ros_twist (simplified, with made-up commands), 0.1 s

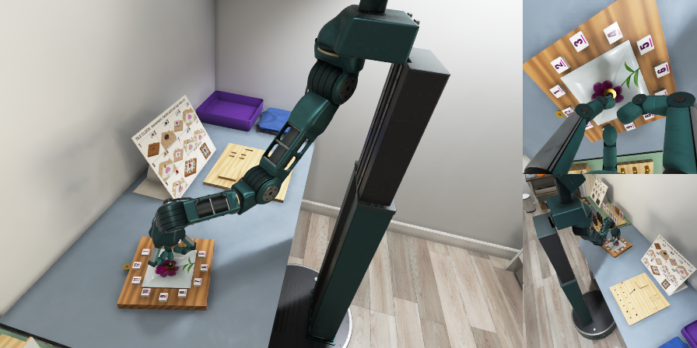R 445 302 76, 0 -1 -100, -72 69 -1, 10, tips 0 1 152, 17 10 113, -17 10 112. Base. Camera 118 841 857, 12 -79 -60, -97 -21 9

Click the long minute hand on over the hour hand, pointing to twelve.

twist: {linear: {x: -0.032, y: -0.206, z: 0.020}, angular: {x: 0.00, y: -0.01, z: -0.38}}
gripper: {position: 0.011}
thumb: {thumb_x: 0.000, thumb_y: 0.000, thumb_z: 0.000}
index: {index_x: 0.000, index_y: 0.000, index_z: 0.000}
middle: {middle_x: 0.000, middle_y: 0.000, middle_z: 0.000}
cmd_vel: {linear: {x: 0.000, y: 0.000}, angular: {z: 0.00}}
